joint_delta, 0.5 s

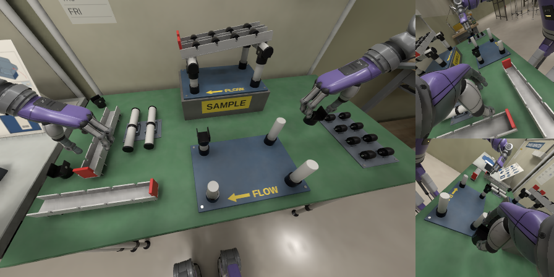R joints 80 87 -44 98 124 -84 -67, 404 -381 1008, 0 0 -100, 21 98 0, 31, tips 15 23 124, 23 69 125, 6 69 125, -10 42 56. L joints 108 69 -77 100 123 -80 -55, 429 242 976, -16 -2 -99, -5 100 -1, 55, tips 15 -12 124, 24 -82 126, 7 -81 126, -10 -40 66. Torso joints 405. Base. Head -11 52. Camera 168 -15 1277, 60 -12 -79, -20 -98 0

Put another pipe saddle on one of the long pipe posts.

R606382467551465449582485t502517496i499491498m500491497r500501499 L480529485295523378336501t500500500i500500500m500500500r500500500 E500500
